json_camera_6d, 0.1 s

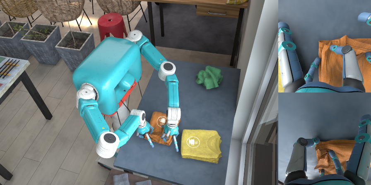R 44 256 1592, 25 60 76, 89 -45 7, 38, tips 0 -26 123, 96 0 108, 0 26 123, -96 0 108. L 180 277 1552, -3 76 65, -93 21 -29, 38, tips 0 27 123, 96 0 109, 0 -25 122, -96 0 108. Base. Camera 1369, -12 -66 -74
{"right": {"position": [0.044, 0.256, 1.592], "rotation": [-0.383, -0.660, 0.647, 0.890, -0.452, 0.066], "gripper": 0.038, "thumb": [0.000, -0.026, 0.123], "index": [0.096, 0.000, 0.108], "middle": [0.000, 0.026, 0.123], "ring": [-0.096, 0.000, 0.108]}, "left": {"position": [0.180, 0.277, 1.552], "rotation": [0.360, 0.613, -0.703, -0.932, 0.211, -0.293], "gripper": 0.038, "thumb": [0.000, 0.027, 0.123], "index": [0.096, 0.000, 0.109], "middle": [0.000, -0.025, 0.122], "ring": [-0.096, 0.000, 0.108]}, "base": [0.000, 0.000, 0.000]}

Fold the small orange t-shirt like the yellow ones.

{"right": {"position": [0.045, 0.259, 1.594], "rotation": [-0.382, -0.661, 0.646, 0.891, -0.450, 0.067], "gripper": 0.040, "thumb": [0.000, -0.026, 0.123], "index": [0.096, 0.000, 0.108], "middle": [0.000, 0.027, 0.123], "ring": [-0.097, 0.000, 0.108]}, "left": {"position": [0.179, 0.279, 1.554], "rotation": [0.360, 0.614, -0.703, -0.932, 0.209, -0.296], "gripper": 0.041, "thumb": [0.000, 0.027, 0.123], "index": [0.097, 0.000, 0.109], "middle": [0.000, -0.027, 0.123], "ring": [-0.096, 0.000, 0.108]}, "base": [0.000, 0.000, 0.000]}
